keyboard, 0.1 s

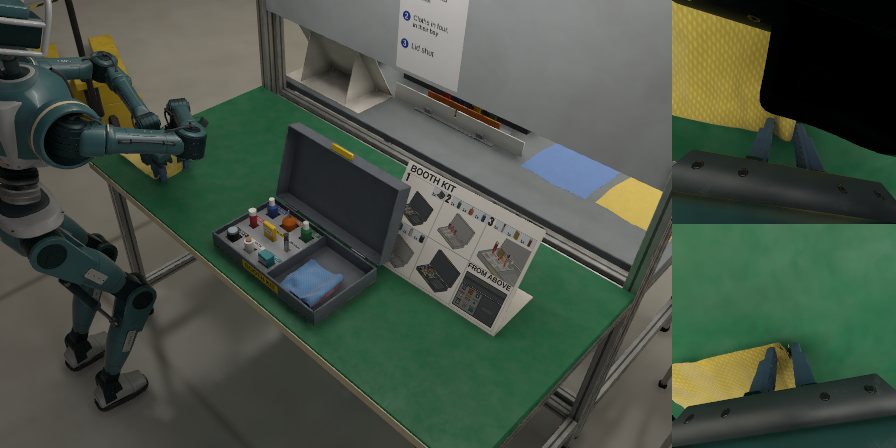R -502 1281 1811, -7 100 0, 74 5 -67, 21. L -563 1281 1734, 0 100 7, 76 4 -65, 27. Base. Camera 2094, 1 65 76, 100 -1 0

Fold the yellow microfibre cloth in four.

R> a1 x2 L> a1 w1 x5
